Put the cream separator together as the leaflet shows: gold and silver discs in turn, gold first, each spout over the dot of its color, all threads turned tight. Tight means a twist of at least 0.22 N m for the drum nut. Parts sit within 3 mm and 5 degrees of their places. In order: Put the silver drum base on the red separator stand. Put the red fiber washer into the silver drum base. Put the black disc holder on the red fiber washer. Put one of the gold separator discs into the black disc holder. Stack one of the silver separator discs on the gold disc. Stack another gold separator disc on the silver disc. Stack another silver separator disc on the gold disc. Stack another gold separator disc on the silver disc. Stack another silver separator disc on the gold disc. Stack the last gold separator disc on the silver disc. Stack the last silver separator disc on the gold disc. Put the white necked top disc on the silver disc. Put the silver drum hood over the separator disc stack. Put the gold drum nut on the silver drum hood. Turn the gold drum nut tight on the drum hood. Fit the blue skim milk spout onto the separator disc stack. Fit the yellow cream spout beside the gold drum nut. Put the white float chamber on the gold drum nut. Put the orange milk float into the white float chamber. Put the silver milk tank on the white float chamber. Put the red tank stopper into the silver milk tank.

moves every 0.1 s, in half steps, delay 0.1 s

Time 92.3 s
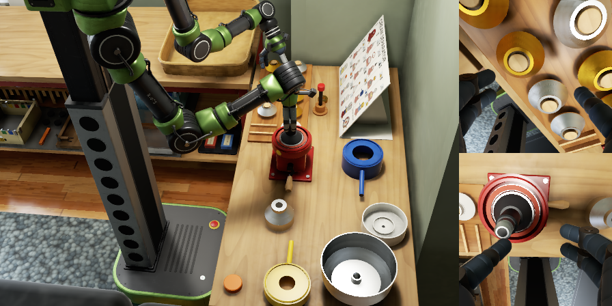C546 R520805567501600497497497400054t500464645i512535646m488535646e437772530 L514841687495600496569500428086t500552646i512449647m488449647e439775643

R455536348501510501500t500491500i500509500m500509500
R455552351503510500500 L494504506
R457562352503512500500i500504500
R457568358503510500500
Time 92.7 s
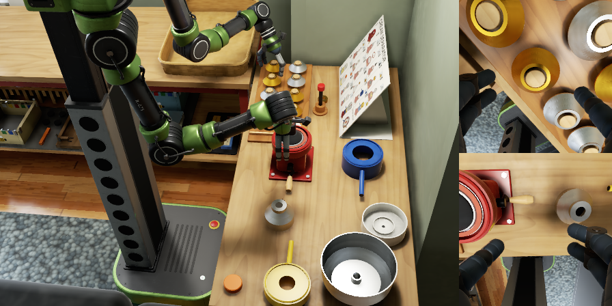C546 R513810541500600499491499400070t500456645i512543646m488543646e426775523 L513843691499600501566501425086t500552646i512449647m488449647e438775643

R458570365500510500500
R464562385500508500500
R472552408
R482534444500504500500
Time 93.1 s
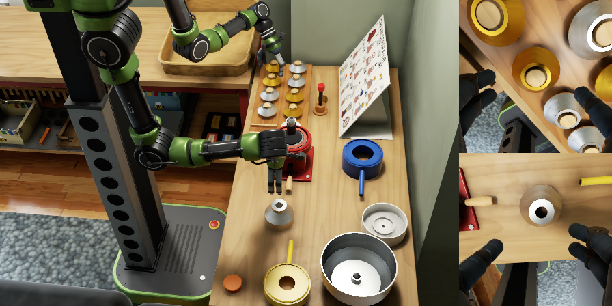C546 R507821519500600501486501401071t500455645i512544646m488544646e417777520 L513843691499600501566501425086t500552646i512449647m488449647e438775643

hold
hold
hold
hold
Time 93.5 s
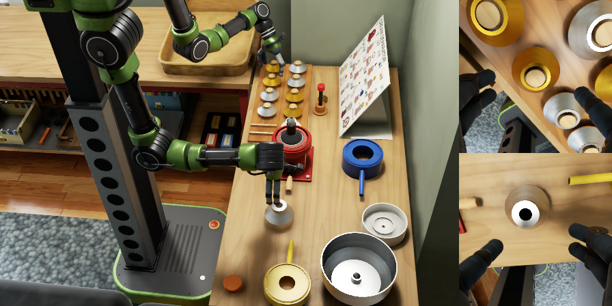C546 R506824514500600501484501401071t500455645i512544646m488544646e416777519 L513843691499600501566501425086t500552646i512449647m488449647e438775643

L497516500t500498500i500502500m500502500
L499534499t500495500i500503500m500503500
L499554499500498500500t500498500i500501500m500501500
L499564499t500501500
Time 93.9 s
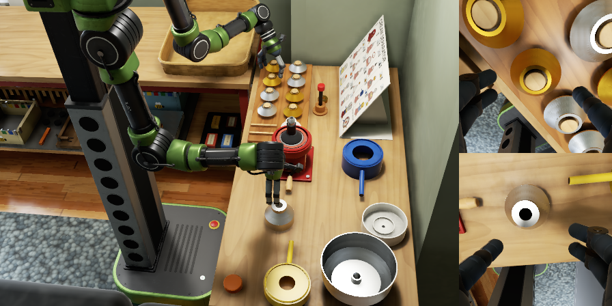C546 R506824514500600500484500401071t500455645i512544646m488544646e416777519 L513846691499600501566501425081t500549646i512451647m488451647e438775644

L496564499
L497554500
L497534500
Lt500496500i500504500m500504500
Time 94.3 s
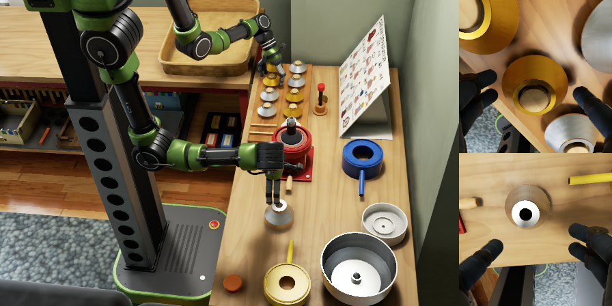C546 R506824514500600500484500401071t500455645i512544646m488544646e416777519 L513856691499600501567501425083t500551646i512451647m488451647e440775645

L496506499500502500500i500505500m500505500
Lt500496500
L497500500500502500500t500495500i500505500m500504500
Lt500498500i500502500m500502500
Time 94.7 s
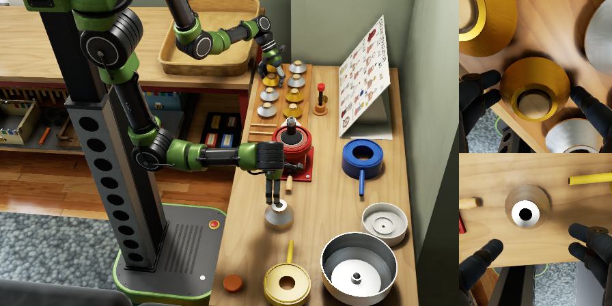C546 R506824514500600500484500401071t500455645i512544646m488544646e416777519 L513858691499600501566501425073t500546646i512456647m488456647e440775646

Lt500495500i500503500m500504500
Li500503500
Li500504500m500504500
L497500497t500496500m500505500
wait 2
L497498497
hold
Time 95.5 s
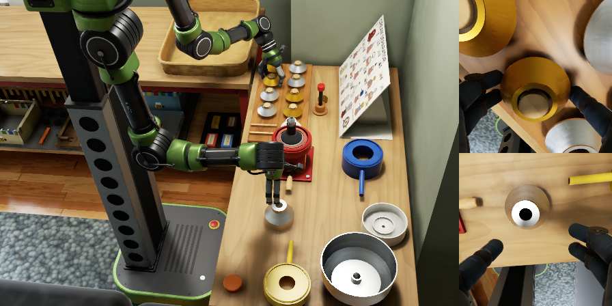C546 R506824514500600500484500401071t500455645i512544646m488544646e416777519 L513858691499600501566502425070t500544646i512457647m488457647e440775646

hold
hold
L497476497
L497448492
L500418469
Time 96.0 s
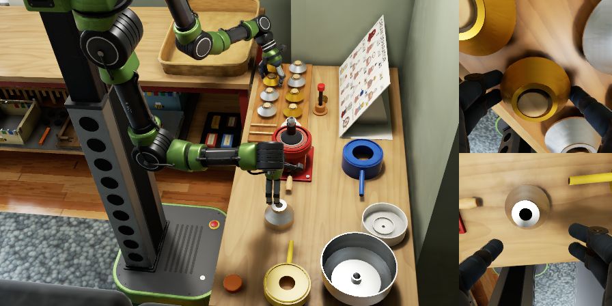C546 R506824514500600500484500401071t500455645i512544646m488544646e416777519 L513857691499600501566501425070t500544646i512457647m488457647e440775646

L503402439
L504402407
L507408384
L509418370
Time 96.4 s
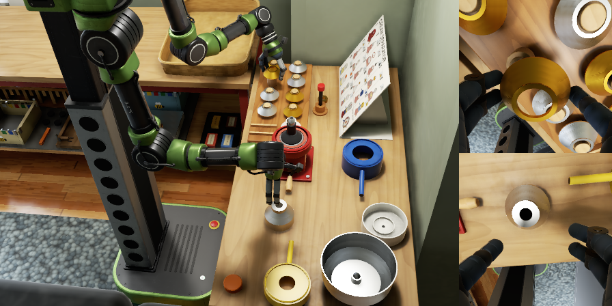C546 R506824514500600500484500401071t500455645i512544646m488544646e416777519 L514841683499600501566502425070t500544646i512457647m488457647e434776639

L509424364
L509432361
L509436358
L511440357
